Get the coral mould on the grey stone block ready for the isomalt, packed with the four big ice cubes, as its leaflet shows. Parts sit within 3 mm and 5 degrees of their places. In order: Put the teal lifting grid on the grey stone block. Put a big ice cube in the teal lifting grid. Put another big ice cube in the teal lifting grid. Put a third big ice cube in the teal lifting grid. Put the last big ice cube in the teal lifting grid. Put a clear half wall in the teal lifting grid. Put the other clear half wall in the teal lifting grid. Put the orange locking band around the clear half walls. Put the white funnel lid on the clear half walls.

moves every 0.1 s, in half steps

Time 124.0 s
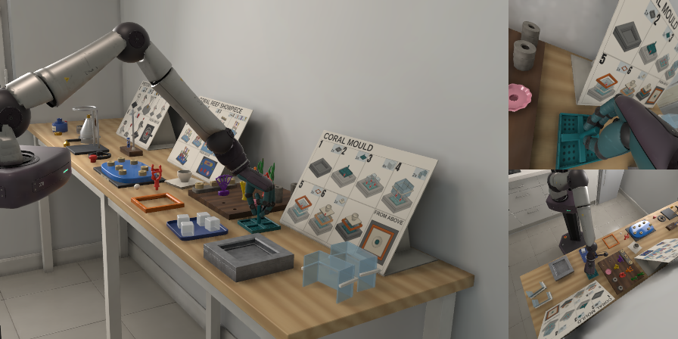C515 R506627640500600500600500498005t515534625i524554626m506553626r490540566l478539560e422511615

Rt502519493i498495497m500495496
R498486499i498494497r500500497
R498466499i498491497m499492496r500500497l501500498
R498438489500498500500t501515495m499491496l501501498
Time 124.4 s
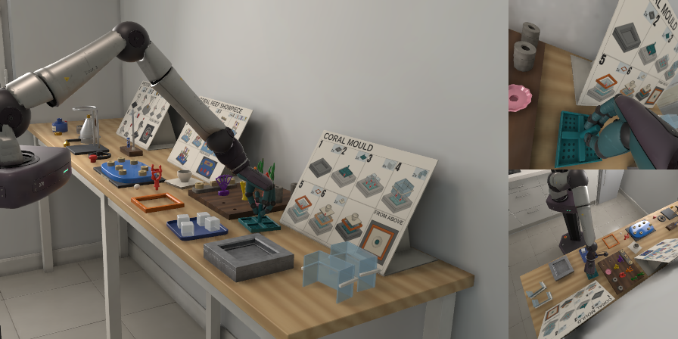C515 R506627641500600500600500498002t516538623i524556625m506555625r490540563l479539557e422510615

R494412472t501514495i498489496r500500497l501501498
R489404440500496500500m500493497r500500497l500500498e489420430
R485414406500496500500
R481438373500496500500m500495497r500501497l500500498
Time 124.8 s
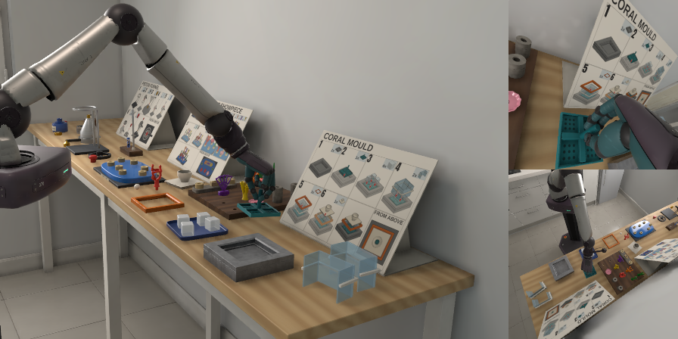C515 R505613634500600500600500499001t516538623i524556626m506552624r490540559l479540554e420499606

R479462354500496500500
R477478346500496500500
R477488343500496500500t500514495r500501498l500501499
R477494343500496500500
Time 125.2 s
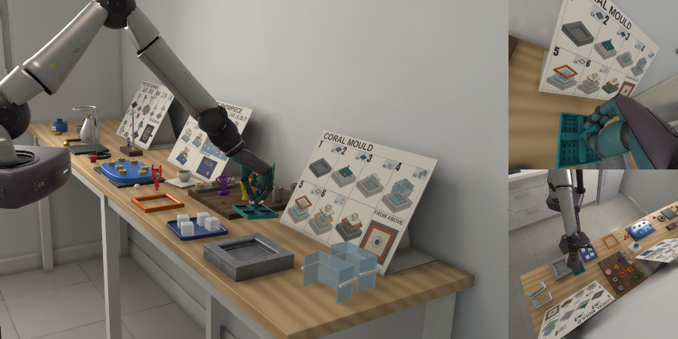C515 R503608610500600500600500502001t516538623i524556626m506552624r490541557l479540552e418490595

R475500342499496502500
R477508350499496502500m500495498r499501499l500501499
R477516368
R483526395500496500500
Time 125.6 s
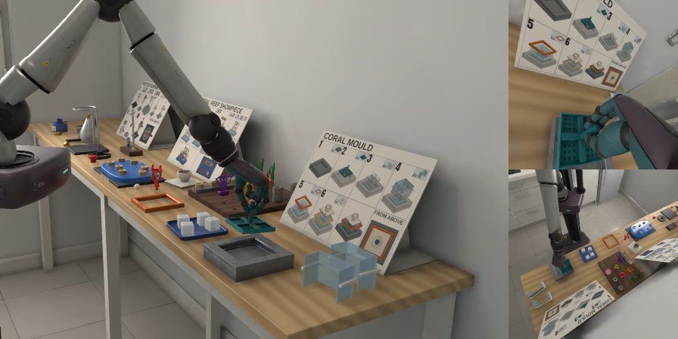C515 R500609586500600499600500504001t516538623i524555626m506553625r490542556l478542551e420487582

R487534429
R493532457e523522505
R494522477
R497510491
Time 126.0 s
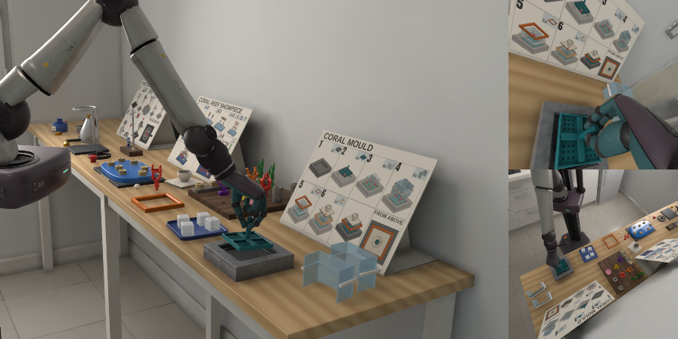C515 R499614577500600499600500505000t515540623i524556626m506550623r490542556l478542551e423489581

Rt502513495i497487495m500498499r500501500
Rt501507498i499497499
Rt500493503i501504502m501500502r501498510l501497509
Rt500495502i500503501m501502501r500498507l501498506
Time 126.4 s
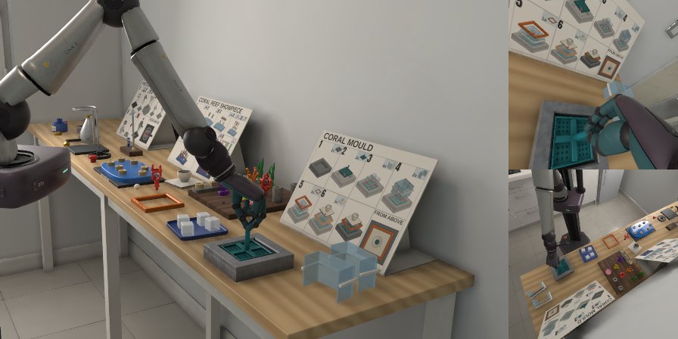C515 R499614577500600499600500505000t515543622i523552625m506551624r490542557l478541552e423489581

Rt500493502i500505501m500505501
Rt499491501i500508500m500510500r500500502l500500502
Rt500489501i500511501m500513501r500500502
Rt500491500i500509500
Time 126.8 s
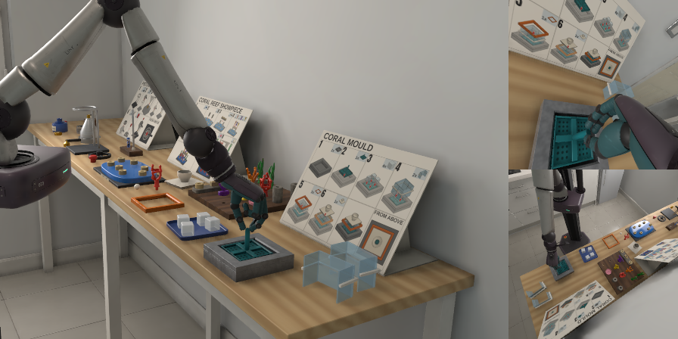C515 R499615577500600499600500505012t515533624i523560625m506560625r490541564l478539558e423490581

Rm500506500r500500502l500500501
hold
hold
R498500499502500501500
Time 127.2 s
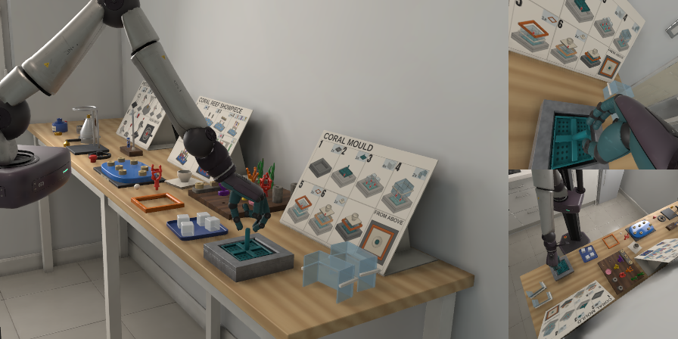C515 R499615577500600499600500505022t515528624i523565625m506565625r490541566l478539559e423490581

R497510498507498504500
R496520495511496505500
R496530495
R497534498
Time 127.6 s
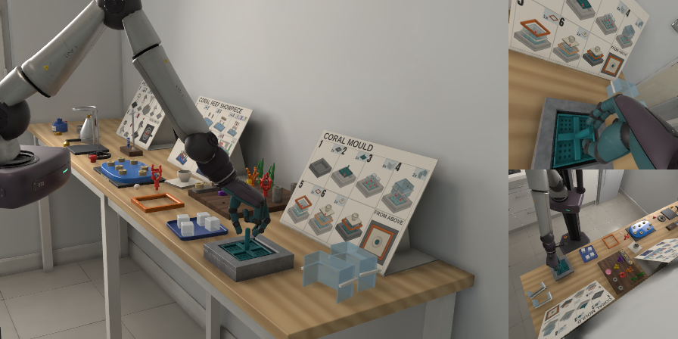C515 R499618577497600504600502506022t515528624i523565625m506565625r490541566l478539559e426491575

R496530502
R497524501502500501500
hold
R497506498
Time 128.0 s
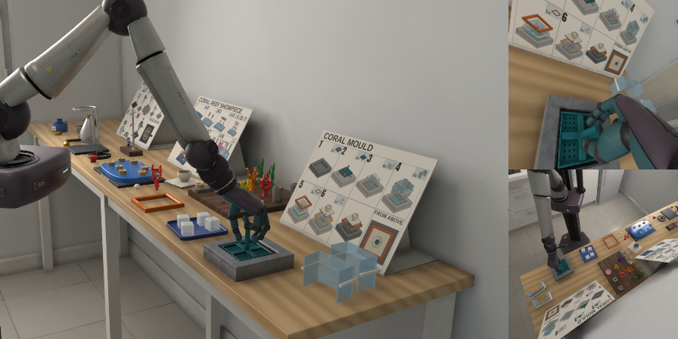C515 R499622577497600504600503507022t515528624i523565625m506565625r490541566l478539559e428494576

hold
hold
hold
hold
Rt500505500i500495500m500495500
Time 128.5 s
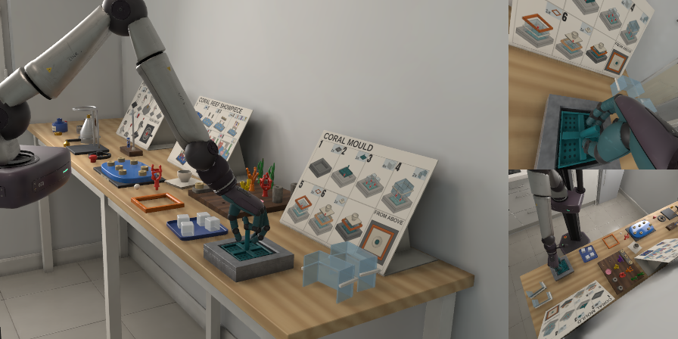C515 R498622577497600505600503507022t515528624i523565625m506565625r490541566l478539559e428494577

hold
Ri500495500
Rt500504500i500495500m500495500
Rt500503500i500495500m500495500
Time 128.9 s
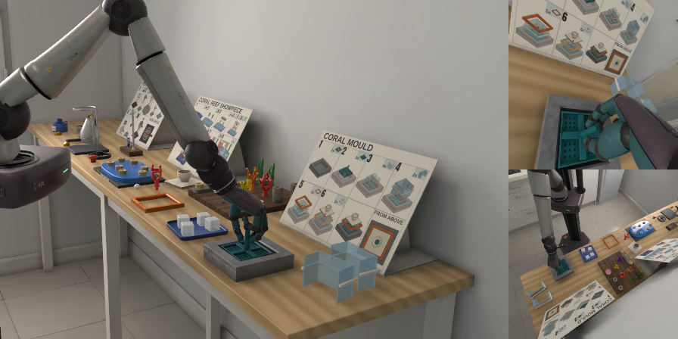C515 R498622577497600505600503507010t515534624i524559626m506559625r490541566l478539559e428494577

Rt500503500i500495500m500495500
Rt500504500i500499500m500495500
Rm500495500
Rt500501500i500497499m500499500
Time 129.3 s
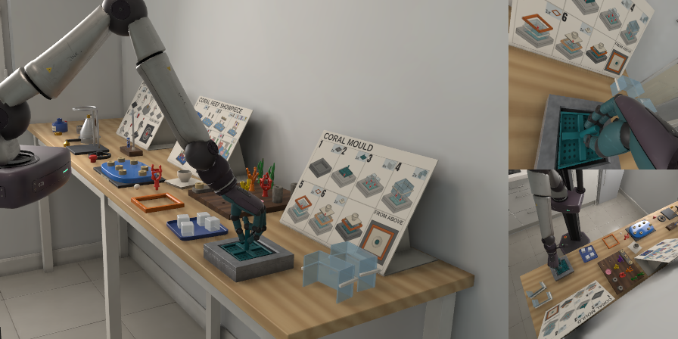C515 R499622577497600505600503507005t515536625i524558626m506555626r490541566l478539559e428494577

Rt500506498i499493498m500497498r500500499l501500499
Rt501511496i498491497m499495497r500500497l501500497
hold
R498496499497502498500t501512496i498492497m499495497r500500497
R498490499493504496500i499491497m500496498r500500497l501500498
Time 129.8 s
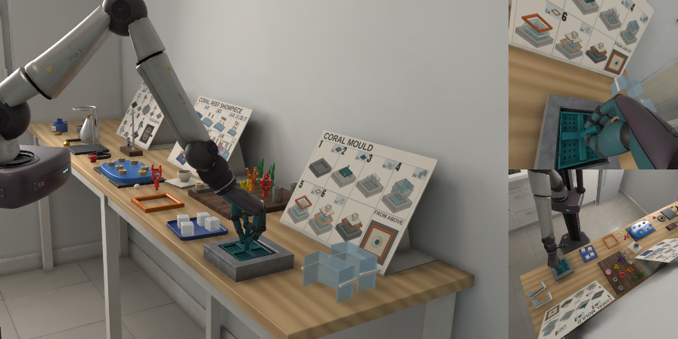C515 R499622577497600504600503506002t515537624i524557626m505553624r490540563l479539557e428494577

R500486500490504493500l501501498
R500486500r500500497l500501498
Rr500500497l500500498
hold
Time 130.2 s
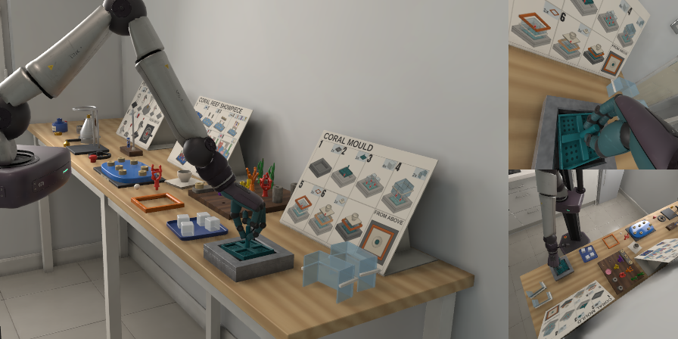C515 R499620577500600500600500505001t515538624i525556626m506552624r490540560l479540554e426494585

Rt501512496i497491497r500501497l500501498
Rt502513496i497490497l500501498
R498498499
R499500497501508498500t502513495i497489496m500497499r499501499l500501499
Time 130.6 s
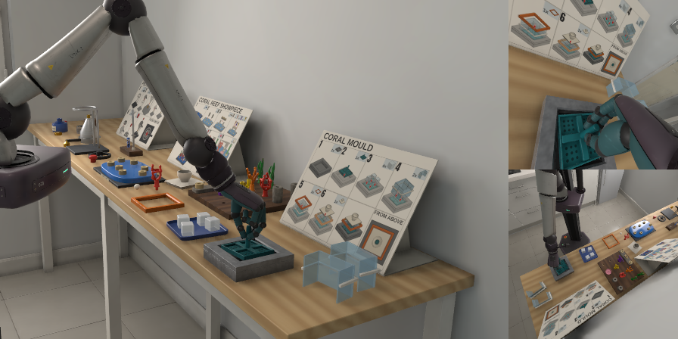C515 R499620577500600500600500505001t515538624i525556626m506552624r490541557l479541552e426494585

R498500496502516497500t502514495l500501499
R498500496503520495500r500501499
R498500496503520495500i497488495r500501499
R498500496
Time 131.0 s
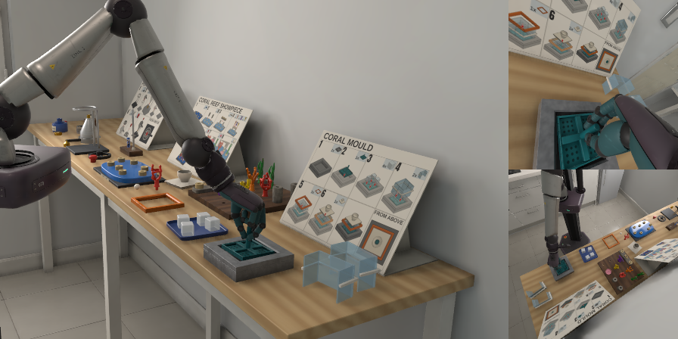C515 R499620577502600502600498495001t515538624i525556626m506552624r490542556l478542551e425495590

R498500496501508498500t503515494m500496498
hold
Ri497488495
Ri496487495
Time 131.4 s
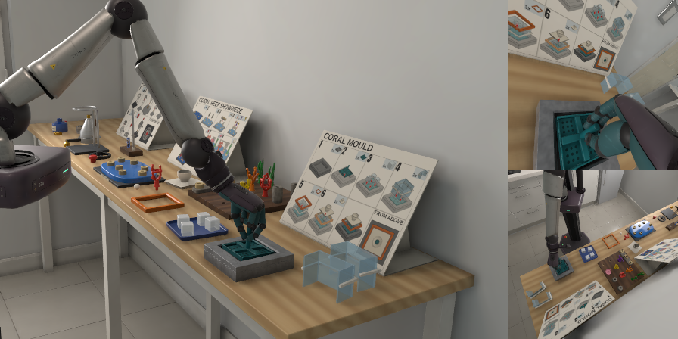C515 R499621577503600502600498492000t515539624i525556626m506552624r490543556l478542551e425496592

hold
R497500498499502497500
R496500499499504494500
R493502500498504492500
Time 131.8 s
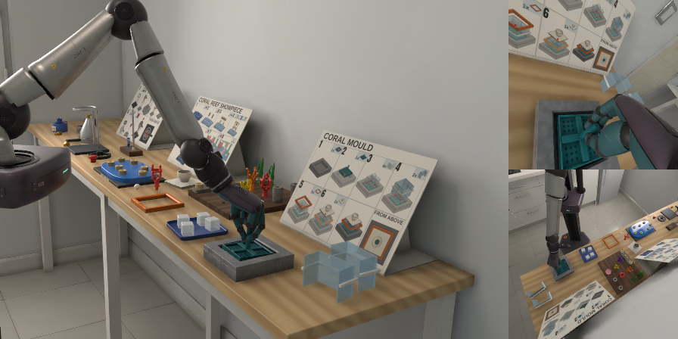C515 R499621577504600502600496491000t515539624i524557626m506551624r490543556l478542551e425497594

R493502500499506490500
R494504498499504490500
R497504498500504493500
R497506498
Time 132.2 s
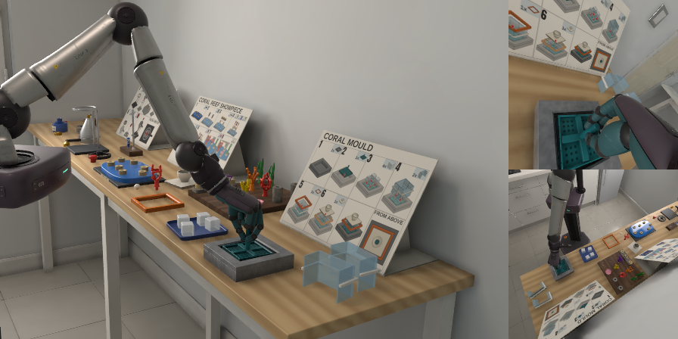C515 R499622577509600501599491489000t515539624i524557626m506551624r490543556l478542551e424500601

R497510498499502497500
hold
R498506499t503516494m500498499
R498498499
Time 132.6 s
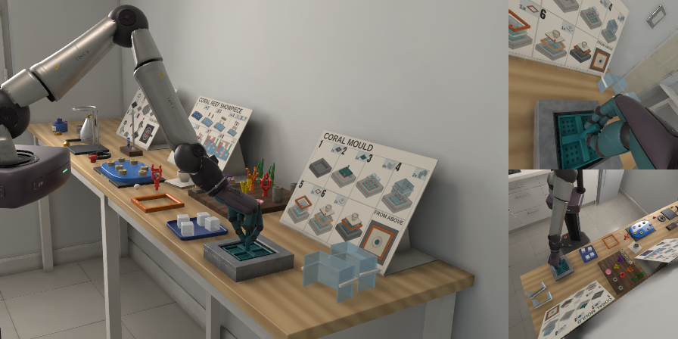C515 R499622577510600501599490488000t515538624i524556626m506551624r490543556l478542551e424501603

hold
hold
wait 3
R498494499
R498490499
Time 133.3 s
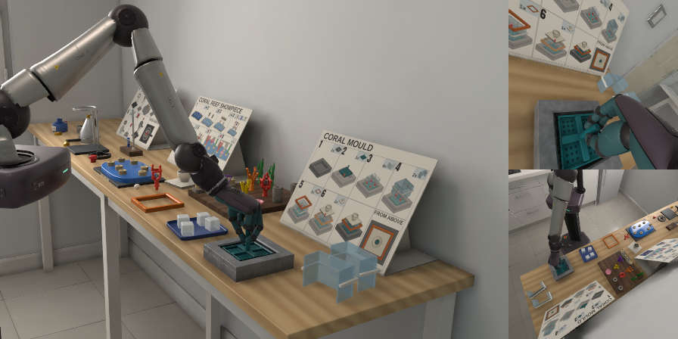C515 R499622577510600501599491488001t515538624i524556626m506552624r490543556l478542551e424501603

hold
hold
hold
hold
Rt504515494i497485494m500499500
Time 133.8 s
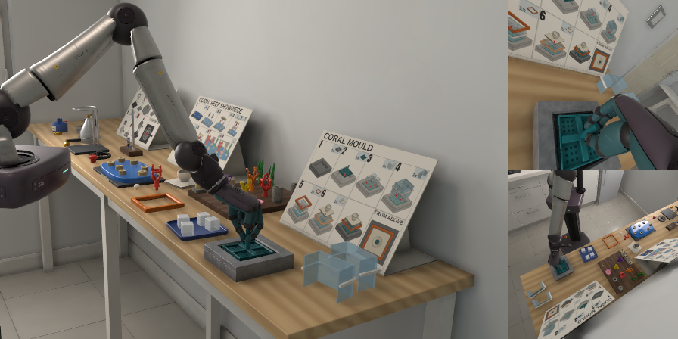C515 R499621577510600501599491488001t515538624i524556626m506551624r490543556l478542551e423500603

R499498497502496501500
R499498497502492501500
R499500497503490502500
R499504497503490502500
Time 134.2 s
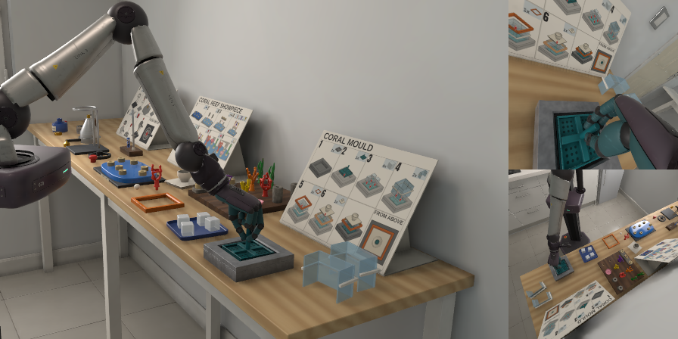C515 R499621577509600502599492492000t515539623i525556626m506552625r490543556l478542551e424499600

R499506497
R498508499
R498508499
hold
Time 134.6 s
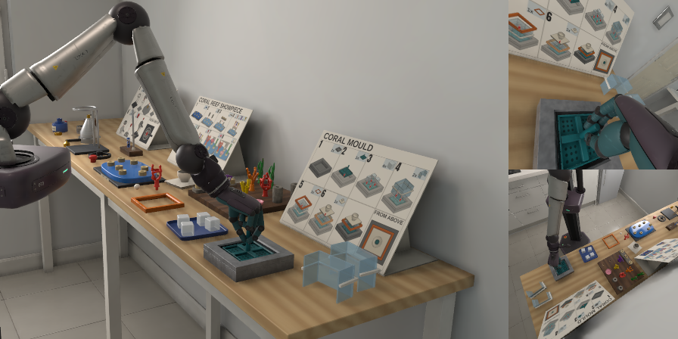C515 R499622577508600503600492494000t515538623i524556626m506552625r490543556l478542551e425499598

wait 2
Rt503512496i497489495
Rt501504499i499496499m500499500
Rt500499500i500501500m500501500
R497500498t500497500i500503500m500504500
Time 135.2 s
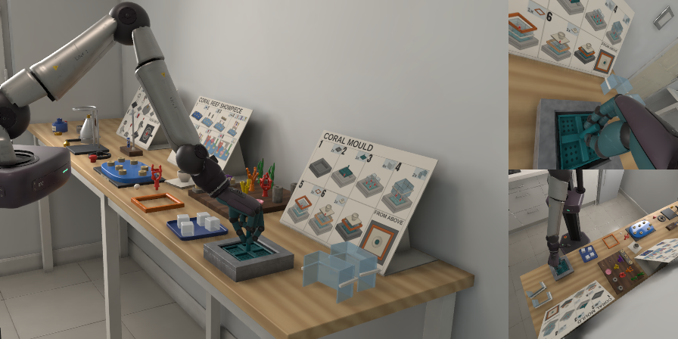C515 R499622577508600503600492494002t515537624i525557626m506551624r490543556l478542551e426500598

Rt500495500i500505500m500506500
Rt500488500i501513500m500516501r500500503l500498504
Rt500491501i499511499m500517501r500499504l500499503
Rt500495500i499506499m500510500r500498507l501498506
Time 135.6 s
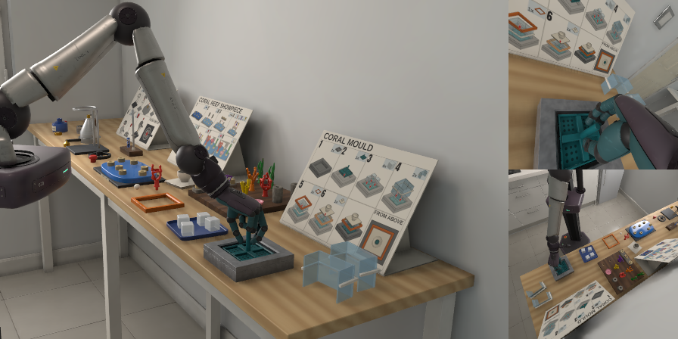C515 R499623577508600503600492494024t515528624i525567626m506565625r490542558l478540553e426500598

Rt500499500i499500499m500502500r500499504l500500503
Ri500498500r500500504l500500503
R498494499r500500502l500500502
R498476499r500500502
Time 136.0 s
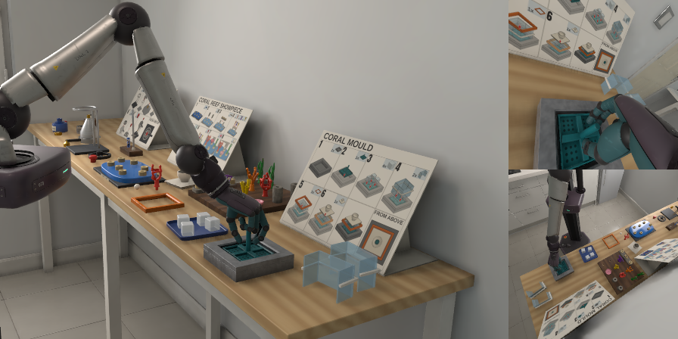C515 R499623577508600503600492494026t515527624i524567625m506567625r490541564l478540557e426500598

R496454502r500500502
R488426514500492500500r500500502l501500501
R478410533499484502500
R460418567498476503500r500499501
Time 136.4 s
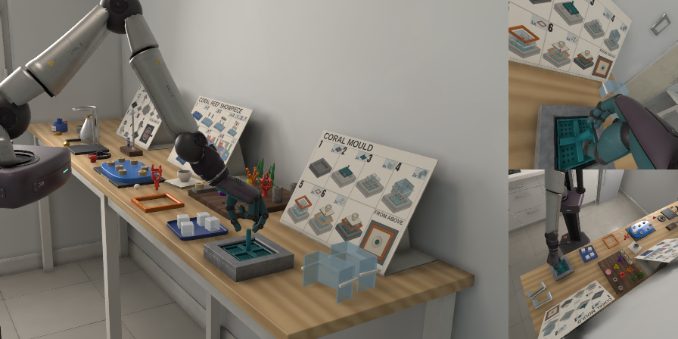C515 R498616578508600503600492496025t515527624i524567625m506567625r490541566l479540559e420491593

R445440598497472505500l500499501
R433468623497470505500
R426488633497468505500e444478549
R422504636498468506500e449490560
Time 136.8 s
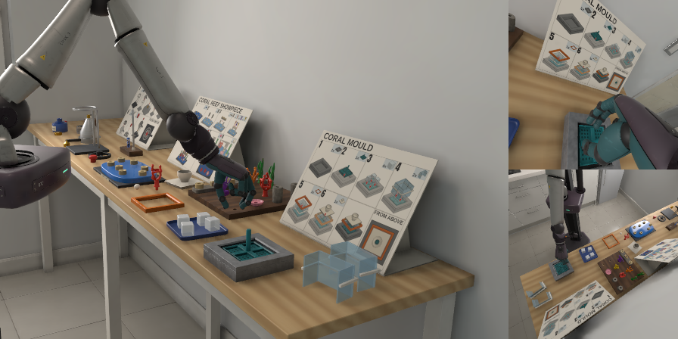C515 R488606596505600502599495513025t515527624i524567625m506567625r490540566l479539560e410483595

R424510634499468504500e452498562
R425516635498468503500
R431520634498470503500
R437526624497472505500
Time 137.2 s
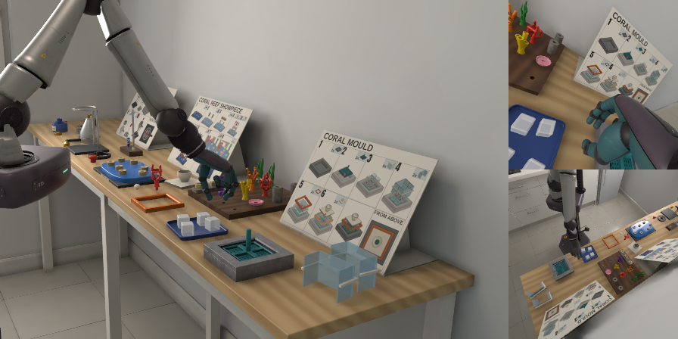C515 R478608614503600502596497528025t515527624i524567625m506567625r490540566l479539560e402483605

R450528608497476505500
R464530587498480503500
R479526565499484502500
R486520539
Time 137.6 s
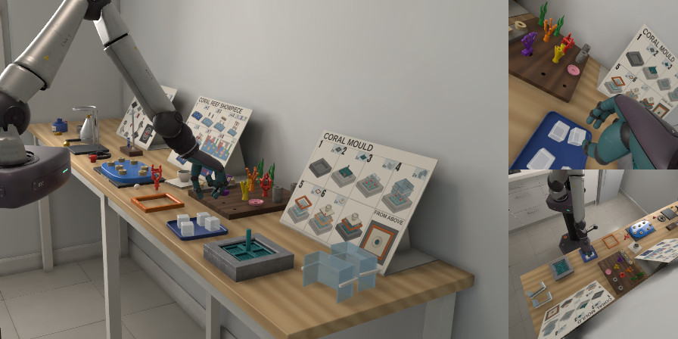C515 R470613632500600500591500541025t515527624i524567625m506567625r490540566l479539560e400487612

hold
hold
hold
hold
R494508508t500491500i500509500m500509500
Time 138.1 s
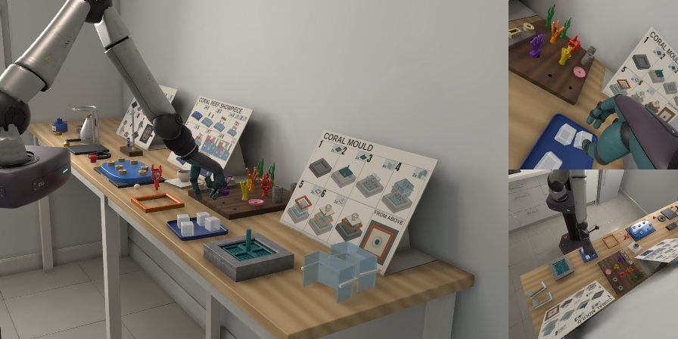C515 R469615635500600500590500543025t515527624i524567625m506567625r490540566l479539560e400488613

R491520518
R487542527500498500500
R485558526
R490562519
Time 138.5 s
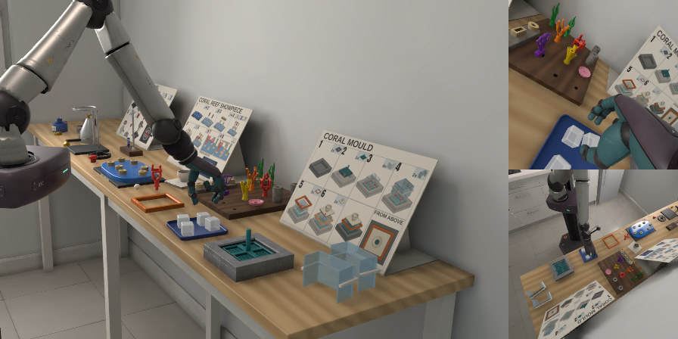C515 R467620638500600500590500543043t515518624i524576625m506576625r490540566l479539560e400492619

R492558512
R495544504
R496530499
R498516499501500498500
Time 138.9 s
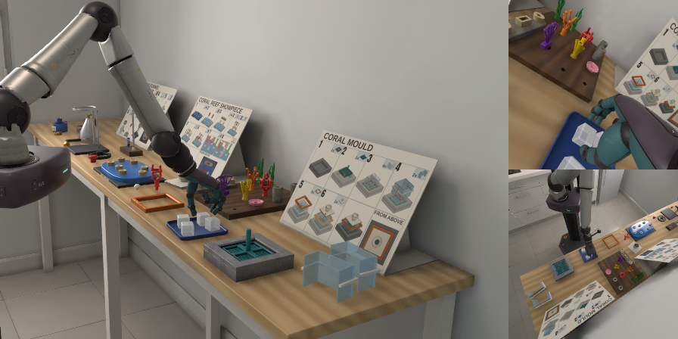C515 R467628640500600500590500544043t515518624i524576625m506576625r490540566l479539560e400500625

hold
R498502499
hold
hold
Rt500505500i500495500m500496500
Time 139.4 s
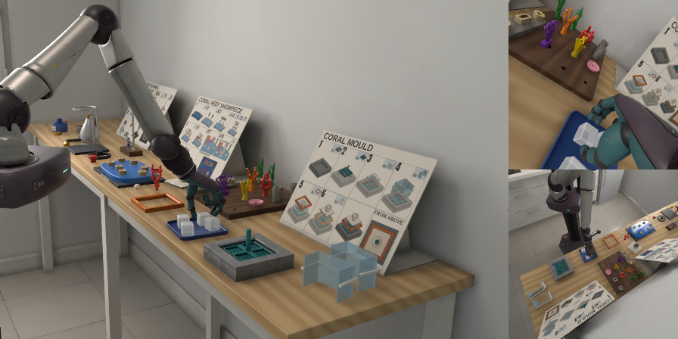C515 R467629640500600500590500544043t515518624i524576625m506576625r490540566l479539560e400501626

hold
Ri500495500m500496500
Rt500504500i500495500m500496500
Ri500495500m500496500
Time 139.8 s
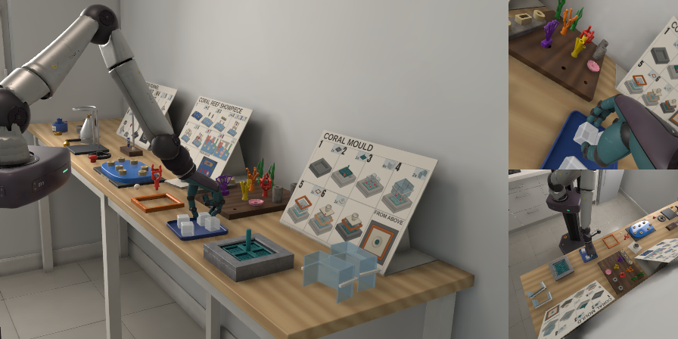C515 R467629640500600500590500544033t515523624i524570625m506572625r490540566l479539560e400501626

Rt500503500i500495500m500496500
Rt500499500m500496500
Rt500501500i499499500m501500500
Rt501507499i499497499m500499499r500500499l500500499
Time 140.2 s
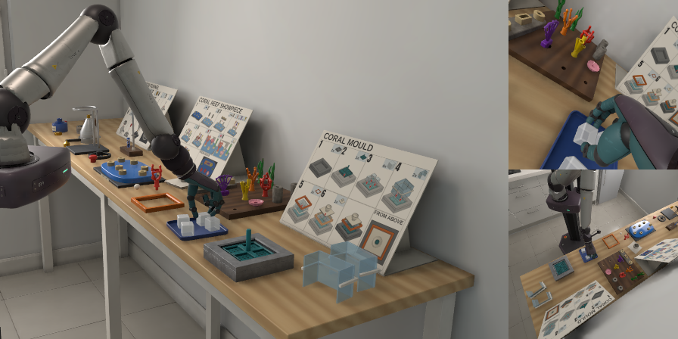C515 R467629640500600500590500544030t515522624i524567626m506568625r490540566l479539560e400501626

Rt501514498i499495499m500497499r500500497l501500497
R498494499t501515496i499493498m500494498
R498476499t501513497m500494498r500500497l501501497
R501454496t501514497i499491498m500492498r500500497l501501497
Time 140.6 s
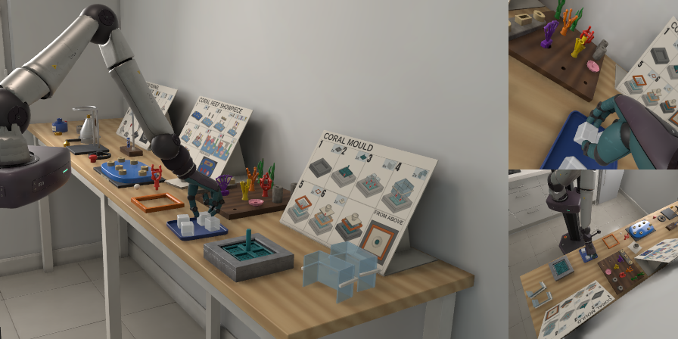C515 R467629640500600500590500544027t515525624i524567626m507568625r490540563l479539557e400500626

R507426483500498500500r500500497e497436443
R517410463500496500500r500500497l500500498e510422413
R537414433500494500500r500500497l500500498e533424385
R556432405500492500500e558440365
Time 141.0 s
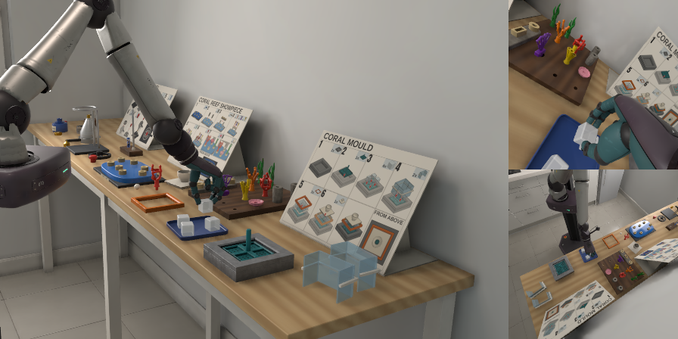C515 R469617636500600500589500545027t515525624i524566626m507567625r490540560l479540554e401489615

R570460383500492500500t501515496m499494498r500501497l500501498e575464360
R575480372502492501500e581484359
R577494369502492501500e580498361
R577500369502492501500e575510360
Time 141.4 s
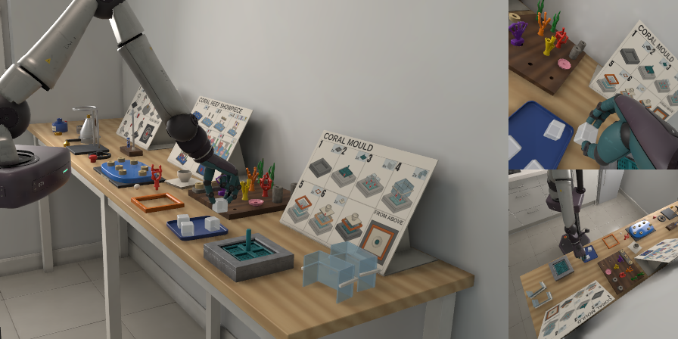C515 R481612618500600500587500549027t515525624i524566626m506568625r490541557l479541552e413485593

R575504368500492500500r499501499l500501499e565518368
R577504369
R569504378500494500500
R561504394500494500500r500502499
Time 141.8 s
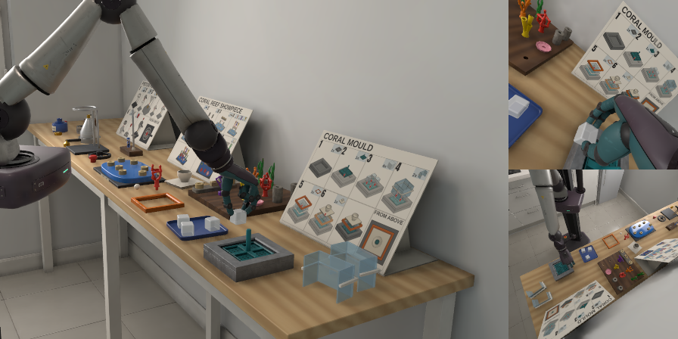C515 R494613598500600500585500552027t515525624i524566626m506568625r490541556l478542551e423488575

R547504414
R536502435500496500500
R520500458
hold
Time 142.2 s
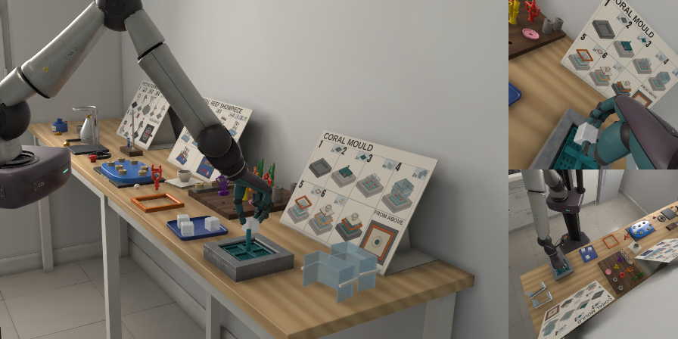C515 R501614587500600500584500554027t515525624i524566626m506568625r490543556l478542551e427491571

R501498491
hold
hold
hold
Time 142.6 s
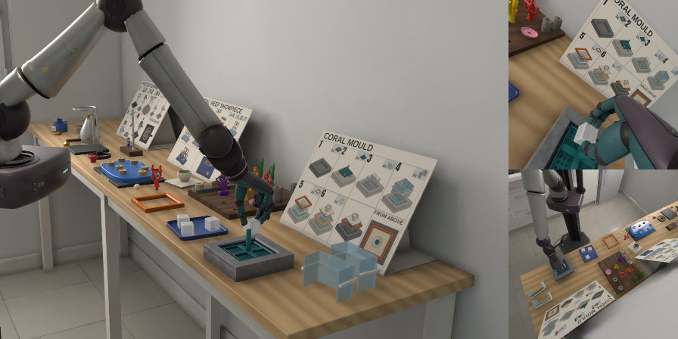C515 R502614585500600500584500554027t515525624i524566626m506568625r490543556l478542551e427492571

R498504499501504498500
R500514500499508497500
R498530499498510499500
R497544501498508499500
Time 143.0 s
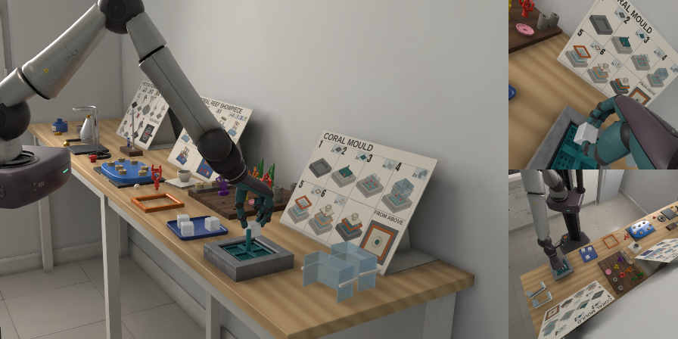C515 R502616586500600500586500551027t515525624i524566626m506568625r490543556l478542551e428493570

R497550501
R497546501
R498534499
R497520498
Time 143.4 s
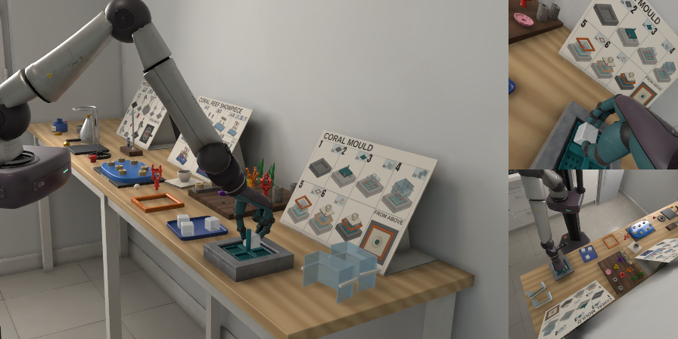C515 R502623586500600499587500550027t515525624i524566626m506568625r490543556l478542551e432497569

R497510498
hold
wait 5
Rt500507499i500496499m500497499
Rt501500500i500499500m500499500
